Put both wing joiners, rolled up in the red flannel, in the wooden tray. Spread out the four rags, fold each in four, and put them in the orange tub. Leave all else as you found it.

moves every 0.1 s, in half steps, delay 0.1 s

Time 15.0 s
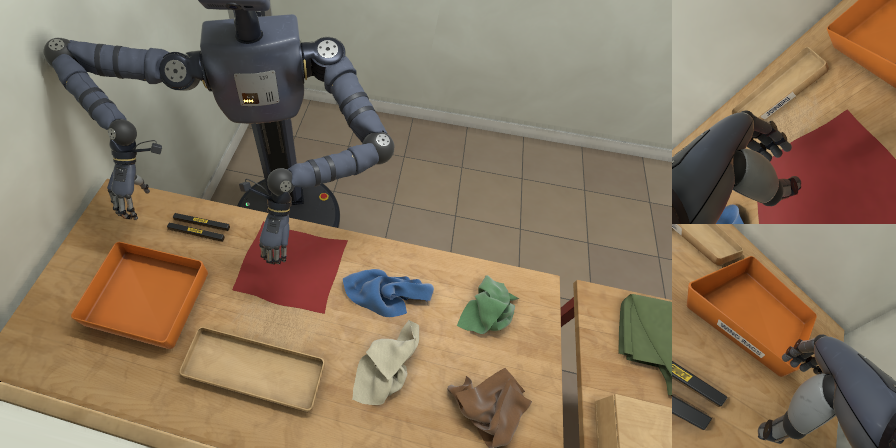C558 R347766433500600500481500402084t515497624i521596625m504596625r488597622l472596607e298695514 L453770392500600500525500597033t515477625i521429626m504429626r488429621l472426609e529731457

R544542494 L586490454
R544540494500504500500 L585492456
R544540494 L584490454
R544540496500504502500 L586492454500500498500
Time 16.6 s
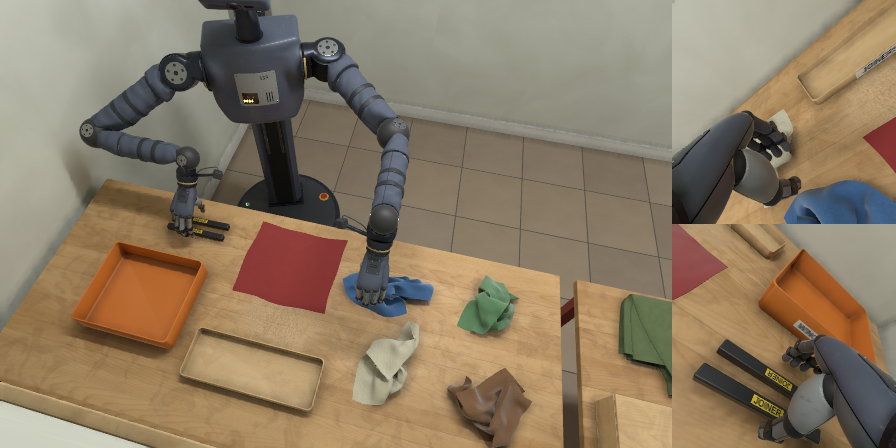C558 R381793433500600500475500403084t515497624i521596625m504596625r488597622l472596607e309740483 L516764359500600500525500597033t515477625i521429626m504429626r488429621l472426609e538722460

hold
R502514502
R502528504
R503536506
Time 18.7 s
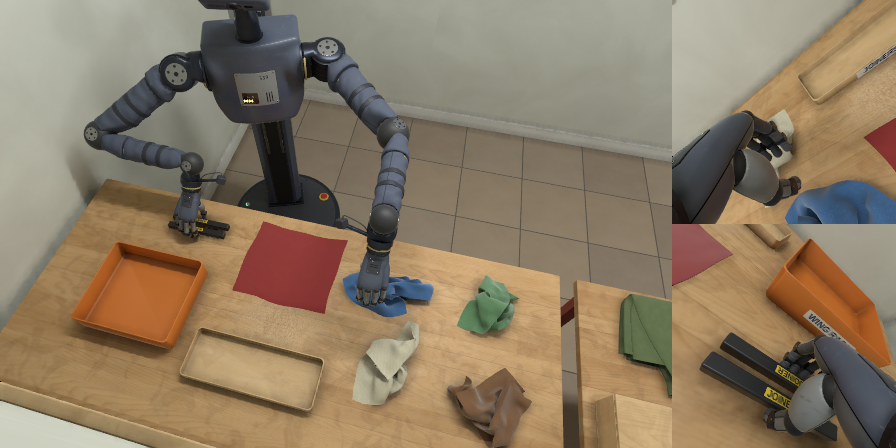C558 R381801434500600500475500403052t515513624i521580625m504580626r488580622l472579609e311744484 L516763359501600500525500597033t515477625i521429626m504429626r488429621l472426609e538722460

Rt500504500i500495500m500495500r500495500l500495500
Rt500504500i500495500m500495500r500495500l500495500
Rt500504500i500495500m500495500r500495500l500495500
Rt500504500i500495500m500495500r500495500l500495500
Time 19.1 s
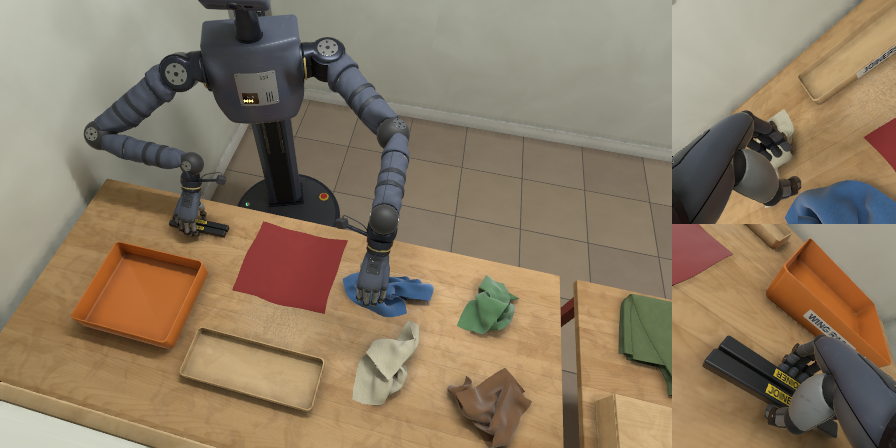C558 R381801434500600500475500403042t515517624i521574625m504574626r488574622l472572609e311744484 L516763359501600500525500597033t515477625i521429626m504429626r488429621l472426609e538722460

Rt500504500i500495500m500494500r500495500l500495500
Rt500499500i500498500m500499500r500495500l500495500
Rt500508499i500497499m500499499r500499500l500499500
Rt501520496i500492498m500497498r500498499
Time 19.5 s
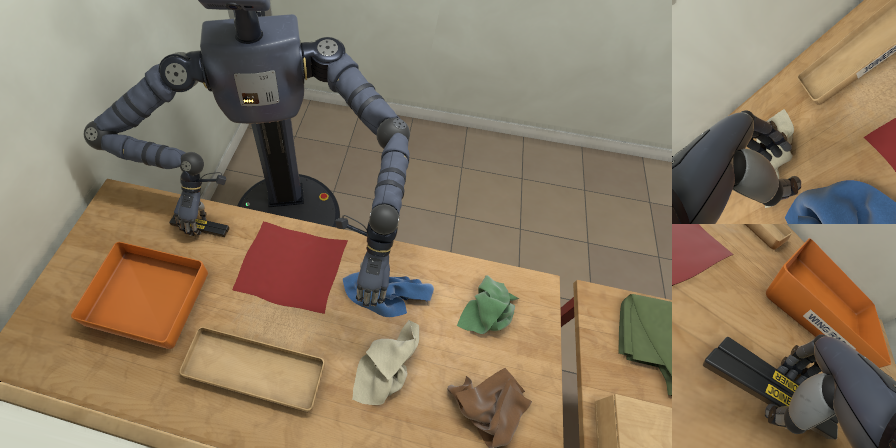C558 R381801434500600500475500403038t515517625i521570626m504571626r488569622l472566609e311743484 L516763359501600500525500597033t515477625i521429626m504429626r488429621l472426609e538722460

Rt502531491i500487496m500493497r500496499
Rt502531490i499485496m500492497
Rt502531490i499483495m500490497l500498500
hold
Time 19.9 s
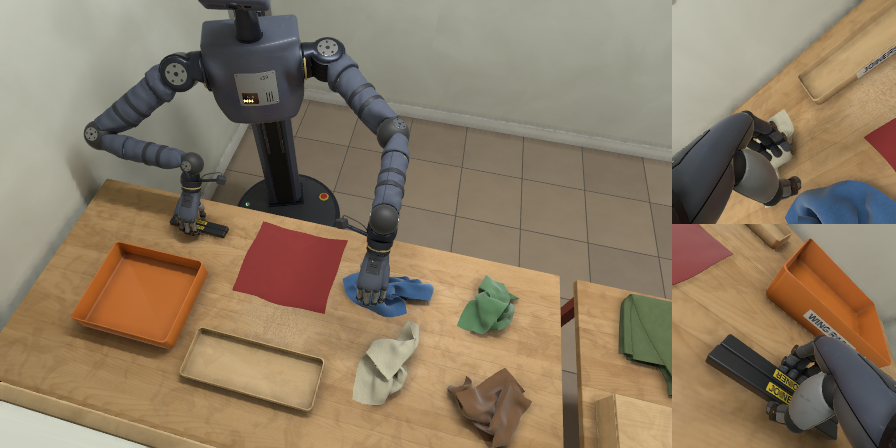C558 R381801434500600500475500403034t516521624i521571625m504571625r487570622l472568609e311744484 L516763359501600500525500597033t515477625i521429626m504429626r488429621l472426609e538722460

hold
Rr501495499l501498500
hold
Rt501531490l501499500
hold
hold
hold
Rt500531490l500499500
hold
hold
Rl500500499
hold
hold
Rl500499500
hold
Rt499531490
hold
Rl501500500
hold
hold
Rl500499500
hold
hold
Rl499500500
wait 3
Rr500495498
Rt499531490
Rl500501500
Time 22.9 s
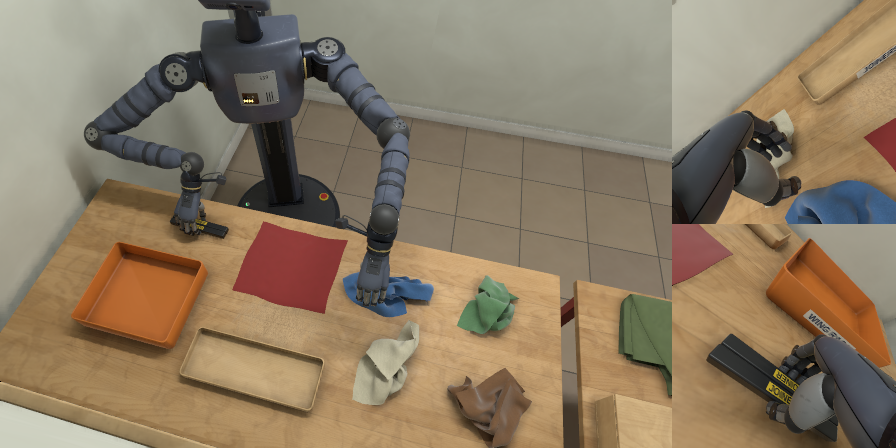C558 R381801434500600500475500403034t516521624i520570625m504570625r487569621l472565609e311744484 L516763359501600500525500597033t515477625i521429626m504429626r488429621l472426609e538722460

Rr501496499
Rl501500500
Rl500499500
hold
hold
hold
hold
hold
hold
Rm501491497
Rt499531490
Rr500496499
Rm501491498
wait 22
Rt499530490
R500494498
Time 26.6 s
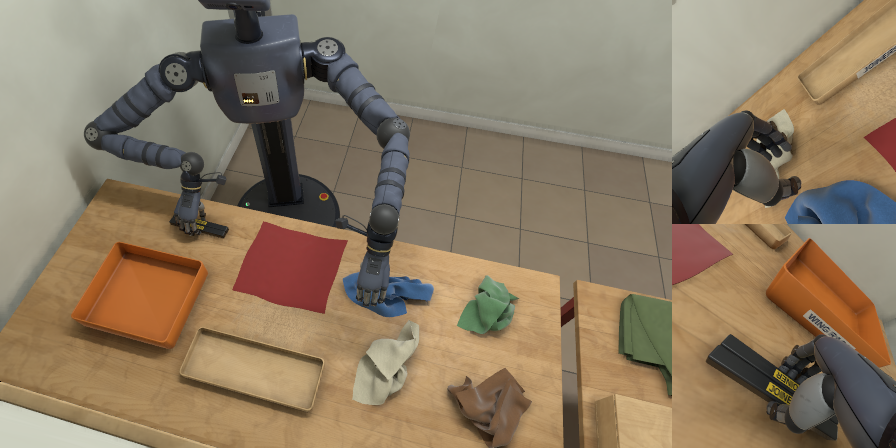C558 R381801434500600500475500403034t515521624i521570625m505570626r487570622l472565609e311744484 L516763359501600500525500597033t515477625i521429626m504429626r488429621l472426609e538722460

R504480496
R513468487i500483496m500490497
R530468477498498500500
R544474470t500530491
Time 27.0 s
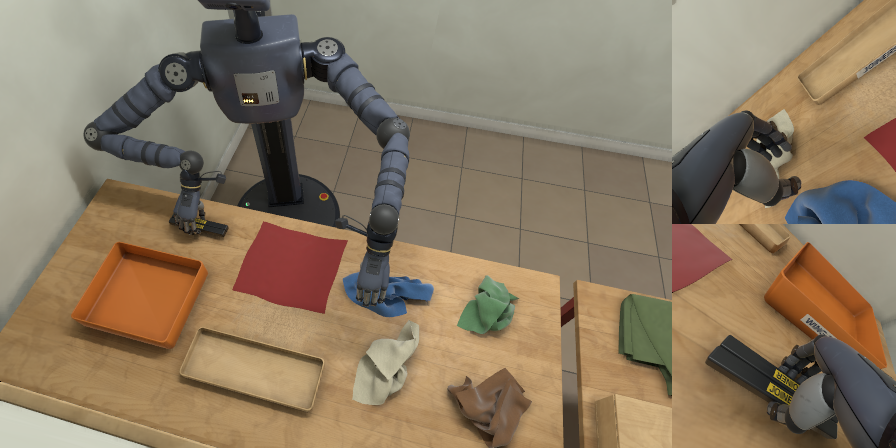C558 R382797433500600500475500403034t514521624i521570625m504571626r487571622l472566609e311744482 L516763359501600500525500597033t515477625i521429626m504429626r488429621l472426609e538722460

R555484465
R559492461t501531490l499500500
R561494463e560528447
R561494463
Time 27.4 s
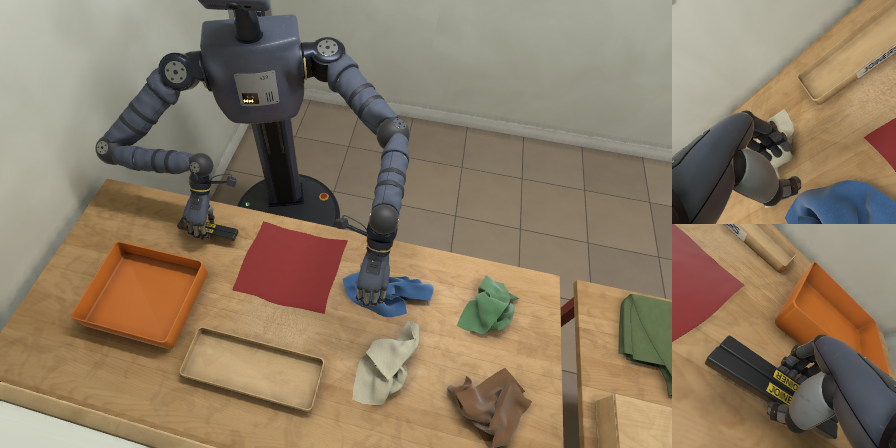C558 R393794426500600500475500403034t514521624i521570626m504570626r487570622l472566609e321751473 L516764359501600500525500597033t515477625i521429626m504429626r488429621l472426609e538722460

R561494463
R561494463
R561494463
R561494463
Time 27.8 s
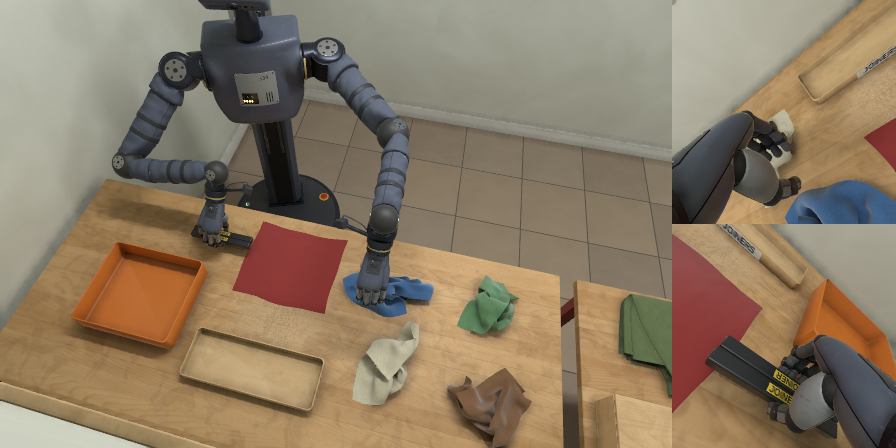C558 R407793418500600500475500403034t514521624i521570626m504570626r487570622l471566609e335755463 L516763359501600500525500597033t515477625i521429626m504429626r488429621l472426609e538722460

R561494463
R561494463e561498465
R561494463e561496466
R561496466l500499500e562498470
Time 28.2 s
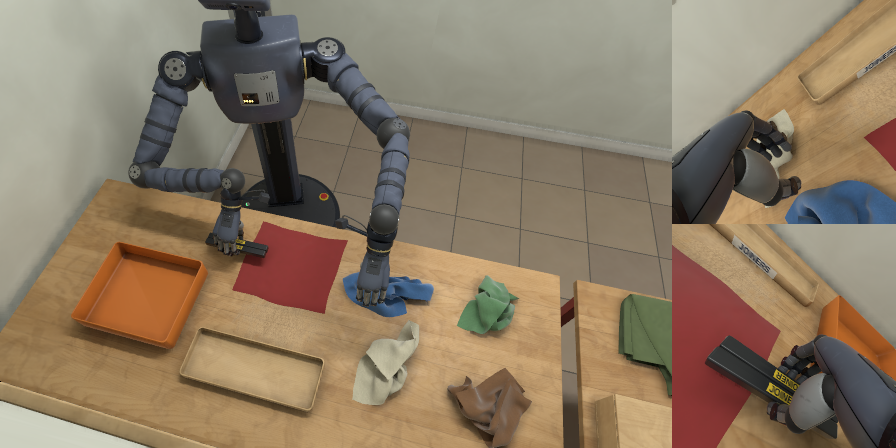C558 R420792409500600500475500403034t514521624i521570626m504570626r487570622l471566609e349757455 L516763359501600500525500597033t515477625i521429626m504429626r488429621l472426609e538722460

R564500470e564500476
R566500472e564498478
R566502472t502531490l501500500e565496480
R564502472e565494484
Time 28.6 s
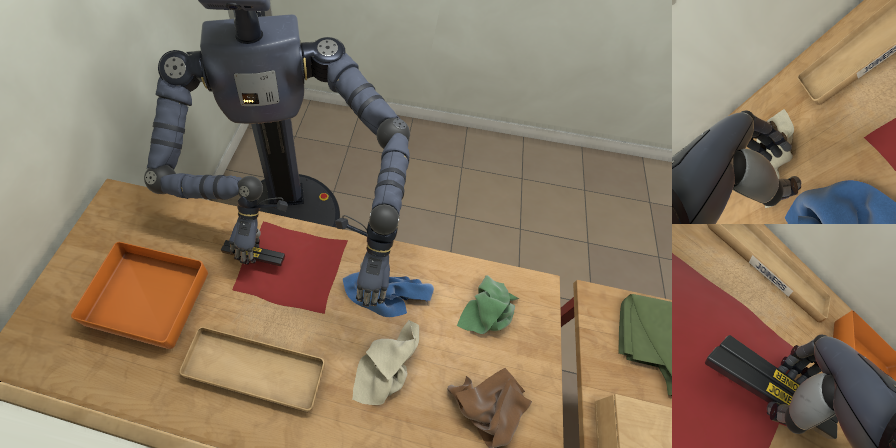C558 R434792402500600500476500403034t514521624i521570626m504570626r487570622l471566609e363757449 L516764359501600500525500597033t515477625i521429626m504429626r488429621l472426609e538722460

R564502472e567492486
R566500474l500499500e567490488
R566500474e567488490
R560506475e564488494
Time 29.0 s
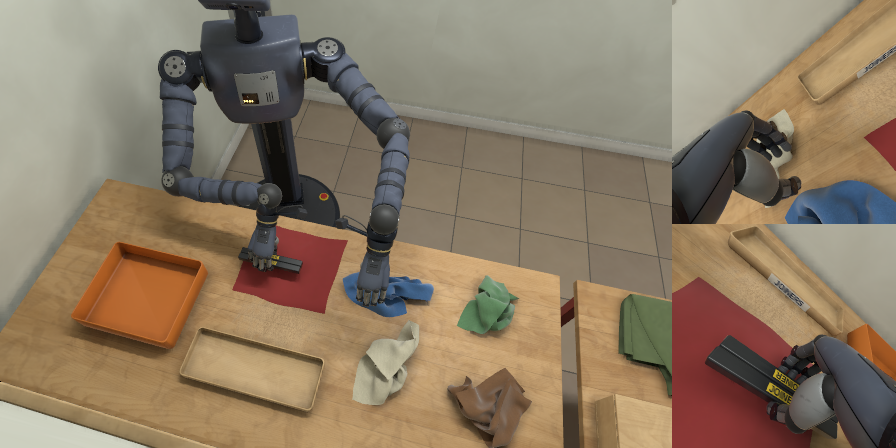C558 R448793396500600500475500403034t515521624i521570626m504570626r487570622l472565609e377755446 L516764359501600500525500597033t515477625i521429626m504429626r488429621l472426609e538722460

R548518480e552492499
R535528487
R518530494
R504524500
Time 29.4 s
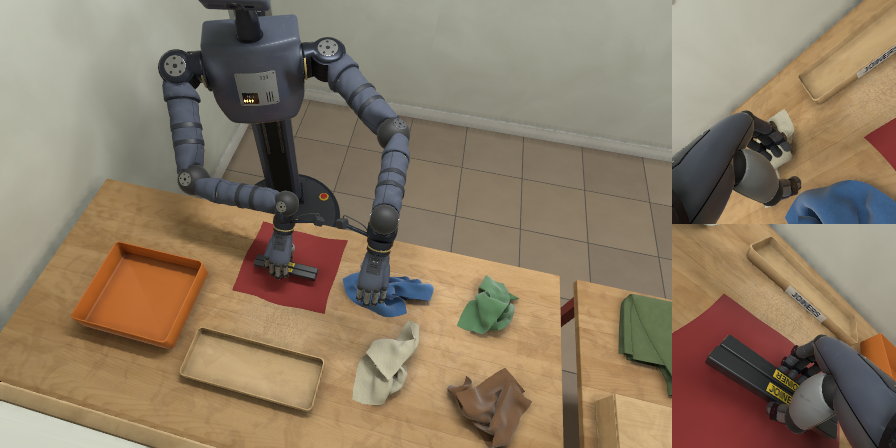C558 R459796392500600500475500403034t515521624i521570626m504570626r487570622l472565609e389753446 L516764359501600500525500597033t515477625i521429626m504429626r488429621l472426609e538722460

hold
hold
hold
hold
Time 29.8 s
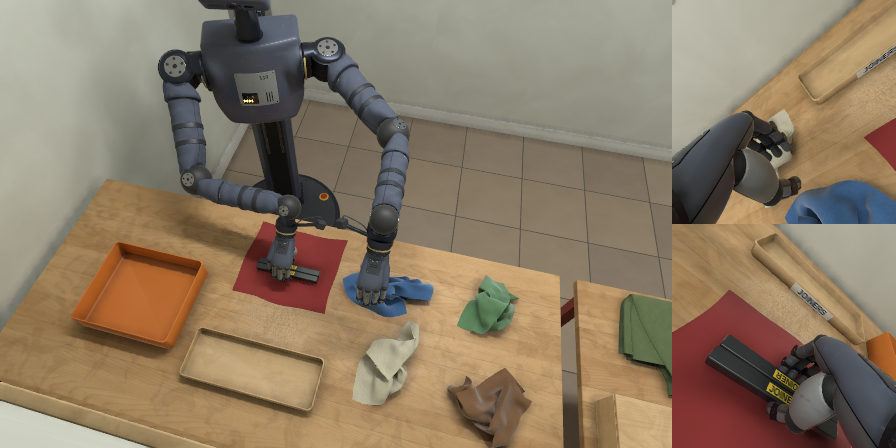C558 R459800392500600499476499403034t515521624i521570626m504570626r487570622l472565609e390754447 L516764359501600500525500597033t515477625i521429626m504429626r488429621l472426609e538722460

hold
R500502498500502500500
R500504498
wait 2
Rt501526492i499486496m500492497
Rt500511498i500494499m500497499r500498500
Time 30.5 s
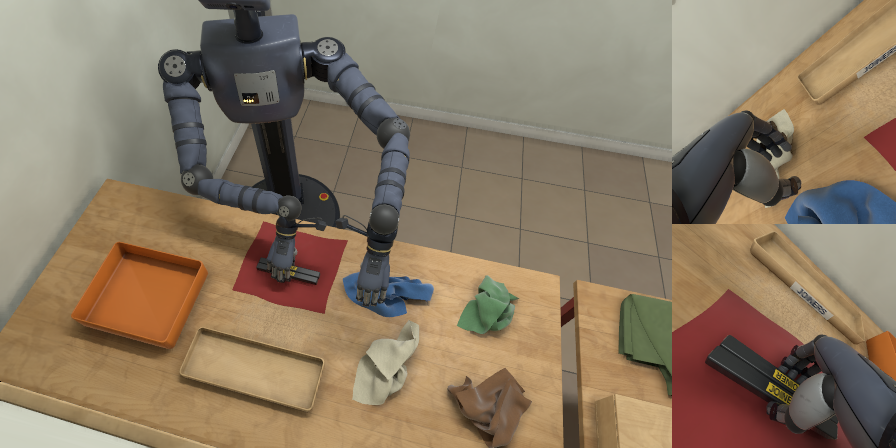C558 R459800391500600500475499403034t515521624i521570626m504570626r487570622l472565609e390754447 L516764359501600500525500597033t515477625i521429626m504429626r488429621l472426609e538722460

R500500500502500498500t500499500i500501500m500501500r500501500l500501500
Rt500498500i500502500m500502500r500502500l500502500
R498500500500500500500t500498500i500503500m500503500r500504500l500504500
Rt500497500i500504500m500504500r500504500l500505500
Rt500497500i500504500m500504500r500504500l500512500
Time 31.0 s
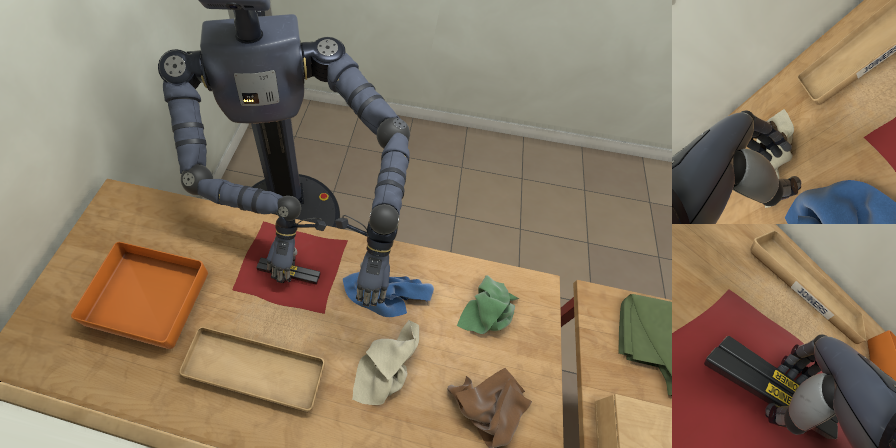C558 R459800391500600500475500403039t515518624i521573626m504573626r487573622l472567609e390754447 L516763359501600500525500597033t515477625i521429626m504429626r488429621l472426609e538722460

Rt500499500
hold
Rt500501500
hold
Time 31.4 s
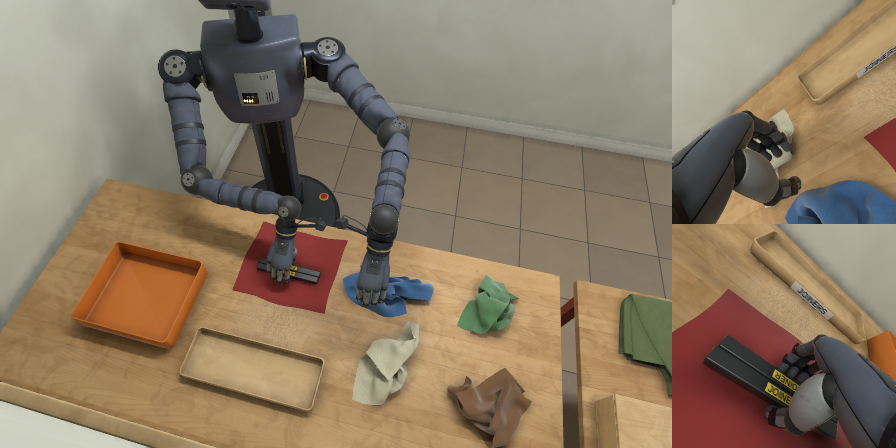C558 R459800391500600500475500403045t515517624i521577626m504577626r487576622l472579609e390754447 L516764359501600500525500597033t515477625i521429626m504429626r488429621l472426609e538722460

hold
R500486500 L486508503
R496470500 L472518504
R486462497 L458528506
R475464492 L449534509
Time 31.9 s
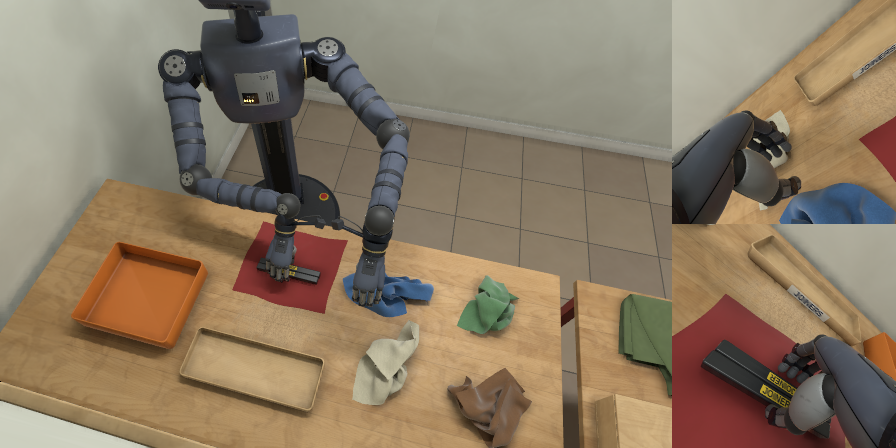C558 R459796391500600500475500403045t515517624i521577626m504577626r487577622l472579609e390754446 L512766360500600500525500597033t515477625i521429626m504429626r488429621l472426609e538723460

R461476485 L443538509
R448488482 L441540509
R444494481e451494494 L441538509
R444494479 L441540511
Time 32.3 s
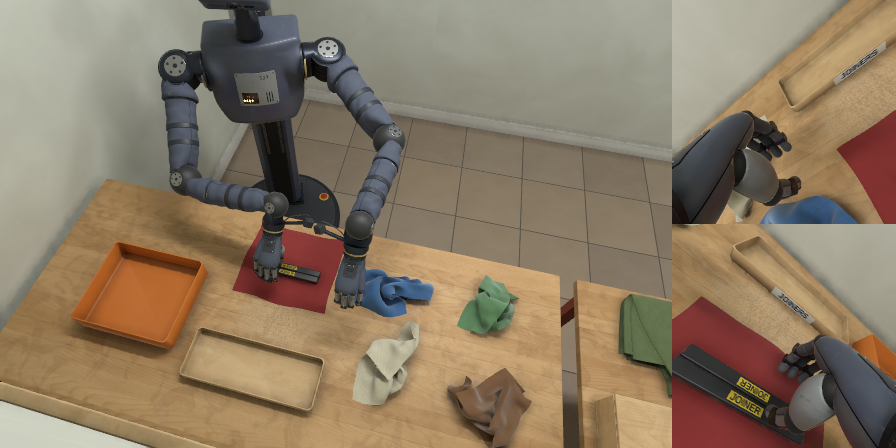C558 R449792388500600500475500403045t515517624i521577626m504577626r487577622l472579609e383752445 L500774361501600500525500597033t515477625i521429626m504429626r488429621l472426609e535727459

R444494479 L443540509
R444496479 L443542509
R442498479 L449546509e479518494
R446502479 L457552508e479518494
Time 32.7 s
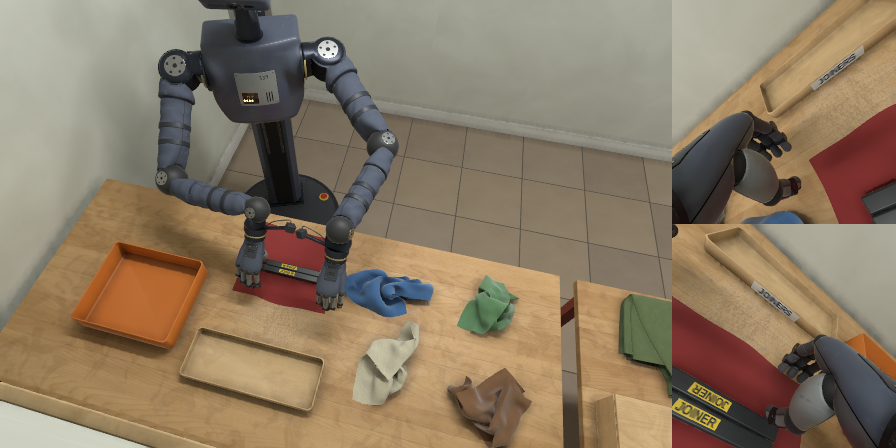C558 R437791383500600500475500403045t515517624i521577626m504577626r487577622l472579609e373751444 L487783363500600500525500597033t515477625i521429626m504429626r488429621l472426609e531732458

R456516482 L466552505500500502500
R469526487 L472548502
R479528490 L480538502
R487522493 L484528503
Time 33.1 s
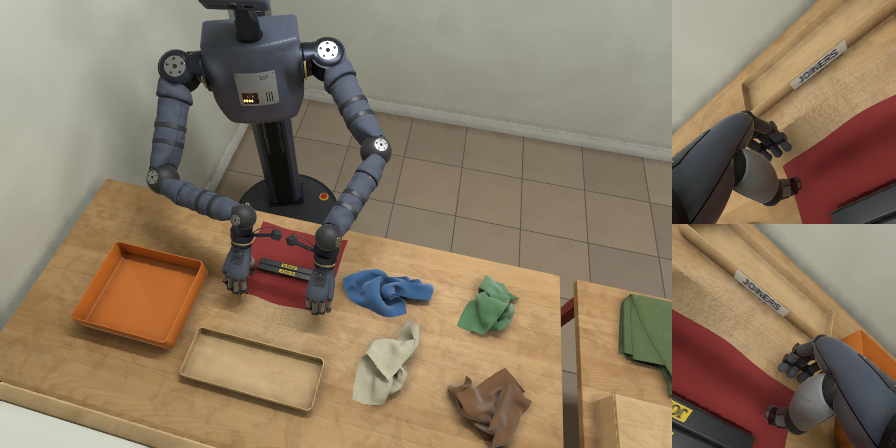C558 R429795380500600500475500403045t515517624i521577626m504577626r487577622l472579609e366752446 L480794364500600500525500597033t515477625i521429626m504429626r488429621l472426609e526737457

R494512497 L494514503
hold
hold
hold
R500502502t500505500i500494500m500494500r500495500l500495500 L500502500l500501500
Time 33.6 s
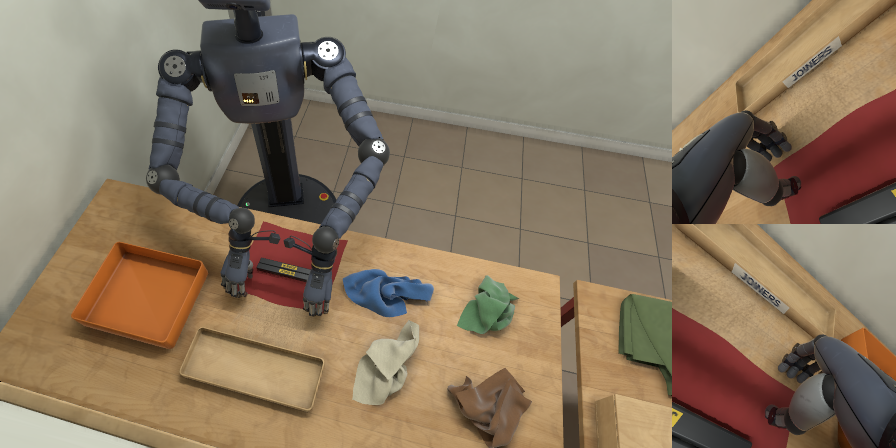C558 R428797379500600500475500403045t515517624i521577626m504577626r487577622l472579609e365753446 L479797365500600500525500597033t515477625i521429626m504429626r488429621l472426609e525738457

R500506504 L500506502
R503508506t500502500i500498500m500499500 L500508504
R503510506t500508499i500496499m500498499 L503508506
R503510506t500502500i500499500m500499500 L503510506
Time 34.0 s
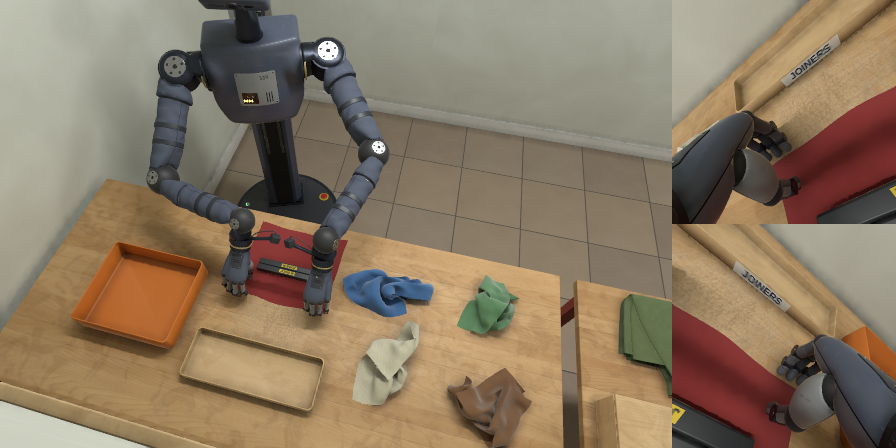C558 R428798380500600500475500403036t515521624i521572626m504573626r487572622l472574609e365754447 L479798365500600500525500597034t515477625i521429626m504429626r488429621l472427609e525739458

R501510506t500504499i500496499m500497499 L502510504
R501508506t500498500i500501500m500499500 L500508504
L500506504
R500502502m500501500
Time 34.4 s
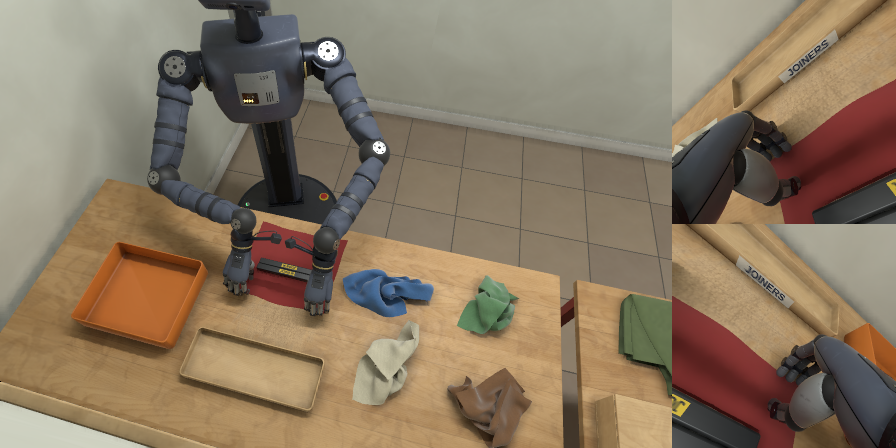C558 R428800381500600500475500403031t515524624i521569625m504570625r487572622l472574609e365755447 L479800366500600500525500597034t515477625i521429626m504429626r488429621l472427609e525740458

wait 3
L500500500
R500502500 L500502500
L500504500
R502502500 L500504500
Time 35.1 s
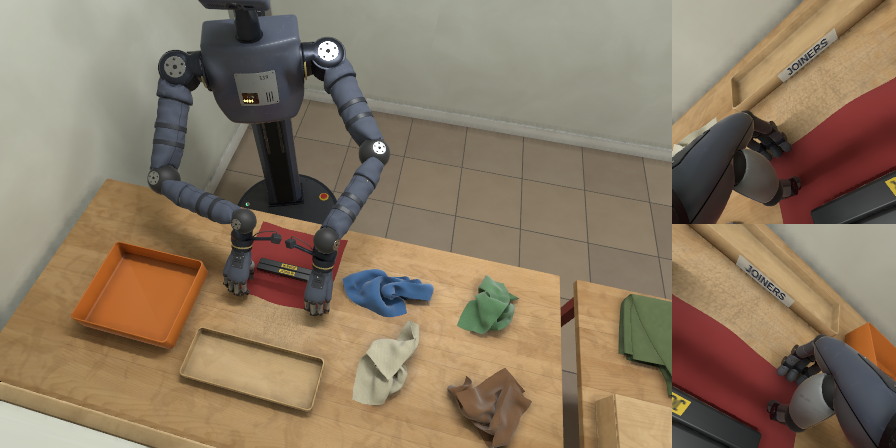C558 R428801381500600500475500403033t515523624i521571625m504571625r487572622l472574609e365755448 L479801366500600500525500597033t515477625i521429626m504429626r488429621l472427609e525740459

L500504500
R500504500 L500506500t500500499i499500500
hold
Lt501499499
hold
R500506500m500500501 L502508500
hold
Li500499500
hold
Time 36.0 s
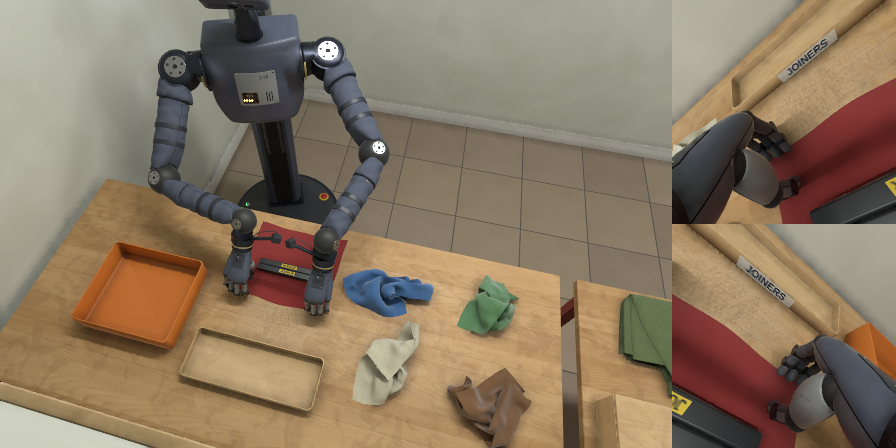C558 R428801381500600499475499403033t515523624i521571625m504571625r487572622l472574609e365755448 L479801366499600499525501597032t515477624i521430625m504429625r488429621l472427609e525741459

hold
Rt500504500i500496500m500495500r500494500l500494500 L502506502t500497501i500504500m500505500r500505500l501505500
R500506504 L502508504
R503506506i500496500m500495500r500494500l500495500 L503508506t500496500i500505500m500505500l500505500
R503506506t500503500i500496500m500495500r500494500l500495500 L503508508t500495500i500505500m500505500r500505500l500505500
R503506506t500503500i500496500m500495500r500494500l500495500 L503508506t500495500i500505500m500505500l500505500
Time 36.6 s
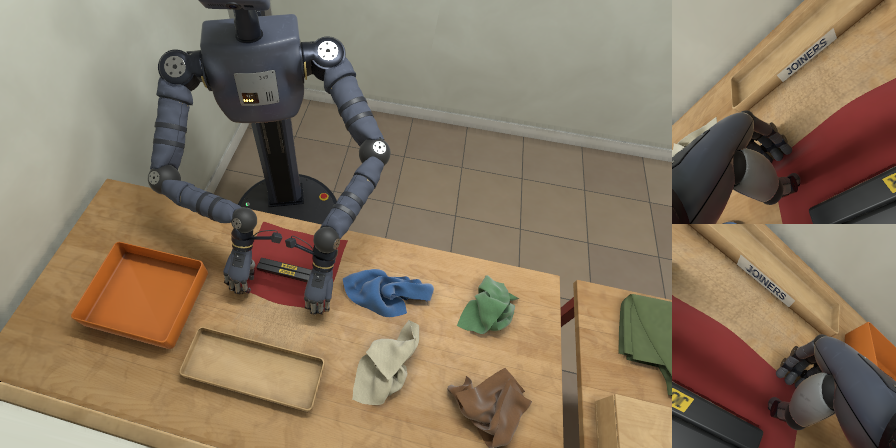C558 R428801382500600499475499403025t515526624i521567625m504566625r487565622l472568609e365755448 L480801367500600500525501597024t515473624i521434625m504435625r488433621l472432609e526741459

R501506506t500503500i500496500m500495500r500494500l500495500 L503508506t500496500i500505500m500505500r500505500l500506500
R501508506t500503500i500496500m500495500r500494500l500495500 L503508508t500495500i500505500m500505500r500505500l500506500
R501508506t500504500i500495500m500495500r500494500l500495500 L503508508t500495500i500505500m500505500r500505500l500506500
R501508508t500504500i500495500m500495500r500494500l500495500 L503508506t500495500i500505500m500505500r500505500l500506500
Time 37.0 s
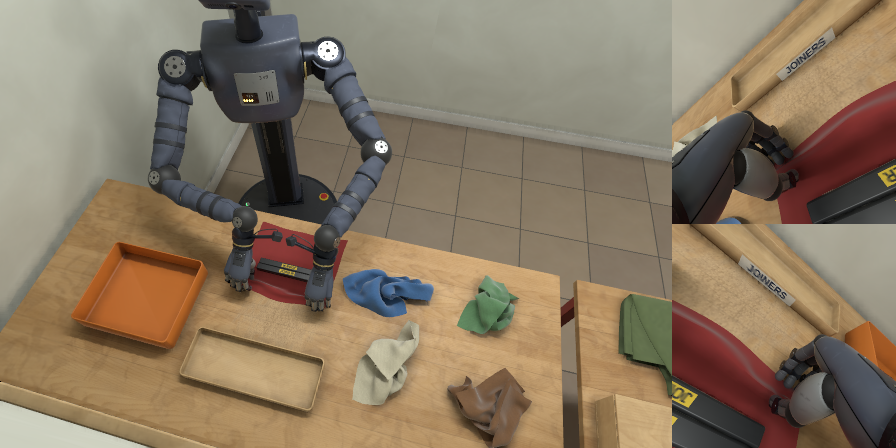C558 R429801383500600499475499403016t515530624i521562625m504559625r487557622l472561609e365756448 L480801368499600500525501597013t515468625i521440626m504441625r488440621l472440609e527741460

R501508508t500504500i500495500m500495500r500494499l500495500 L505508506t500495500i500506500m500505500r500505500l500506500
R501508508t500504500i500495500m500495500r500494499l500495500 L505510506t500494500i500506500m500505500r500505500l500506500
R501508508t500504500i500495500m500495500r500494500l500495500 L505510506t500494500i500506500m500505500r500505500l500506500
Rt500504500i500495500m500495500l501495500 L503510506t500494500i500506499m500505500r500505500l500505500
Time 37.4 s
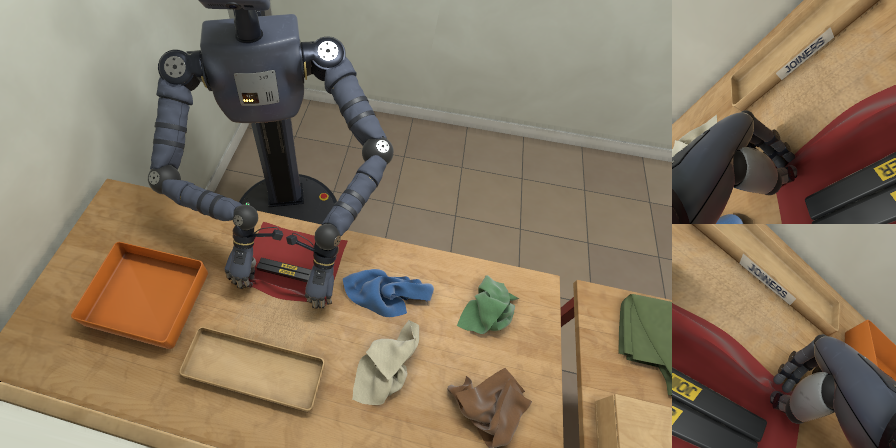C558 R429801384500600499475499403005t516535624i521557626m504553625r487550621l472555609e364756448 L480801369499600499525501597001t515463625i521446626m504447625r488446622l472447610e528741460

R500510502t499504500i500494500m500495500l501495500 L502510504502500498500t500493499i500507498m500505500r500505500
Rt499504500i500494499m500495500 Lt500492499i500503499m500505500r500505500
R500508502t499505500i500493498l500498500 Lt501486495i499509497m500504498
Rt500506500 Lt502475490i499515494m501506496
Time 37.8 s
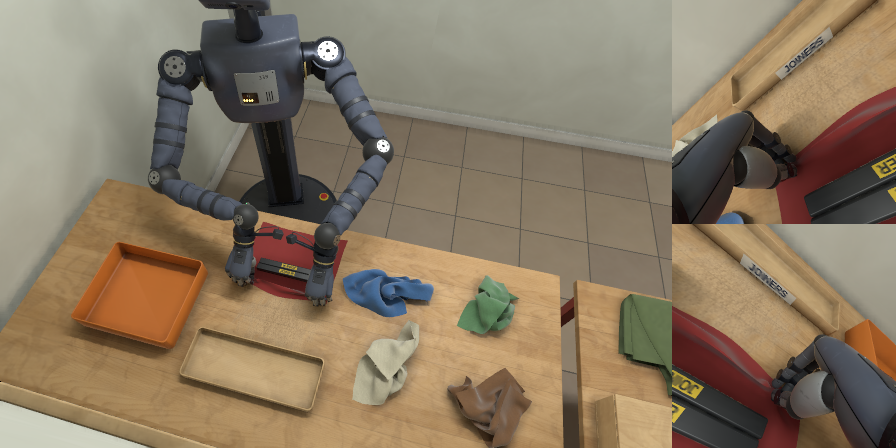C558 R429801384501600499475499403000t515537625i521551626m504548626r487547622l473549609e364756449 L480800370500600499525501597000t515461626i521447626m504451626r488452622l472451610e529741461

Rt500507498m500498499 Lt503467484i498520491m501509495
Rt501518493i499488496m500494497
Rt503528487i498483493m501492495 Li496519492
Rt503529486i497482492m501491495
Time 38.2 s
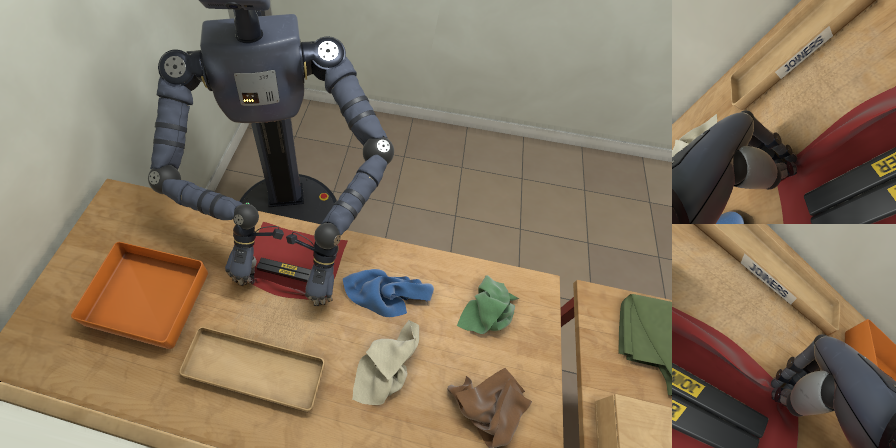C558 R429801385500600500475500403000t515542624i522549625m503547625r487547622l473549609e364756449 L480801370500600500525500597000t516460625i522448626m503452625r488453622l472451610e529741461

hold
R498502500500500502500t505521489 L504506502500500500500
R500498502498500502500m502494497 L504500504498500500500
R500490504496500502500 L503494506494500503500
